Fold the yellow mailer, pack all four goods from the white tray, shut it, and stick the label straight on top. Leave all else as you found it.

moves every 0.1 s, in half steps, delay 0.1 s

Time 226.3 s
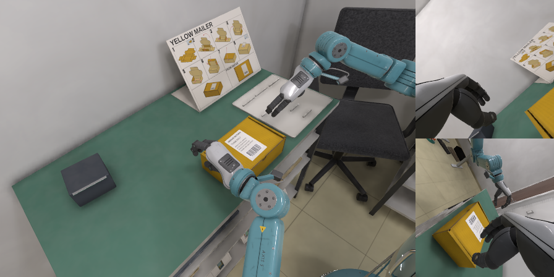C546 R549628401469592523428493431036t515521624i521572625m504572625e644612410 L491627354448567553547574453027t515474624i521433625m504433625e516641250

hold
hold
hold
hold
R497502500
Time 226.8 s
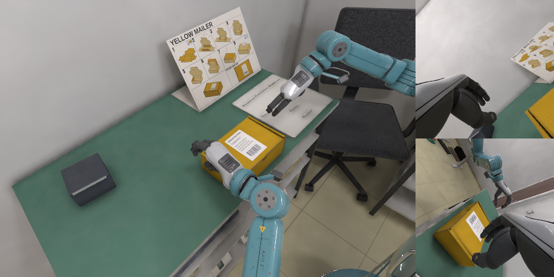C546 R549628401470592523428493431036t515521624i521572625m504572625e644612410 L491627354448567553547574453027t515474624i521433625m504433625e516641250

hold
hold
hold
hold
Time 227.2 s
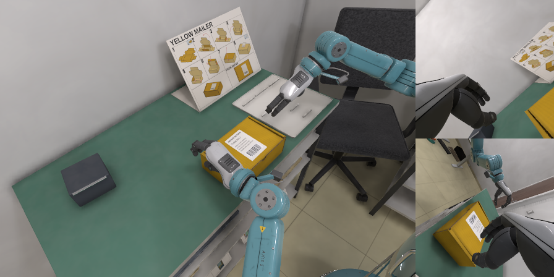C546 R549628401470592523428494431036t515521624i521572625m504572625e644612409 L491627354448567553547574453027t515474624i521433625m504433625e516641250

hold
hold
hold
hold
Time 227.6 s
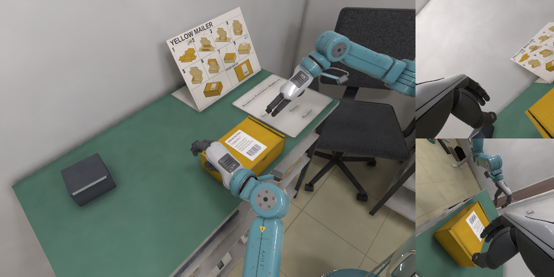C546 R549628401470592523428494431036t515521624i521572625m504572625e644612409 L491627354448567553547574453027t515474624i521433625m504433625e516641250

hold
hold
hold
hold
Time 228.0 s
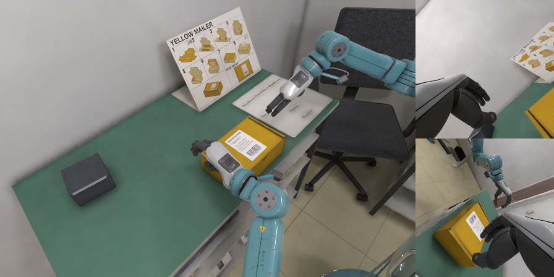C546 R549628401470592523428494431036t515521624i521572625m504572625e644612409 L491627354448567553547574453027t515474624i521433625m504433625e516641250

done
